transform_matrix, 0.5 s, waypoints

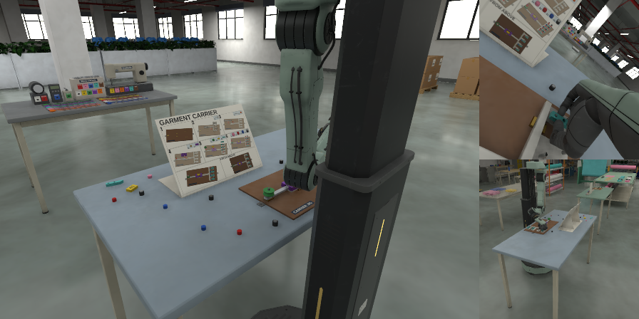R 300 -389 867, 7 -3 -100, 99 -9 7, 2, tips 22 40 128, 24 68 131, 8 54 76, -13 51 67. Base. Camera -352 610 1387, 67 -62 -40, -68 -73 0
matrix: 0.095 0.993 0.072 0.300 0.995 -0.093 -0.026 -0.389 -0.019 0.074 -0.997 0.867; gripper: 0.002; thumb: 0.022 0.040 0.128; index: 0.024 0.068 0.131; middle: 0.008 0.054 0.076; ring: -0.013 0.051 0.067
base: 0.000 0.000 0.000

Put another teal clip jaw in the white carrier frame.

matrix: 0.095 0.993 0.073 0.300 0.995 -0.092 -0.034 -0.389 -0.027 0.076 -0.997 0.861; gripper: 0.000; thumb: 0.023 0.044 0.127; index: 0.025 0.063 0.128; ring: -0.013 0.051 0.068
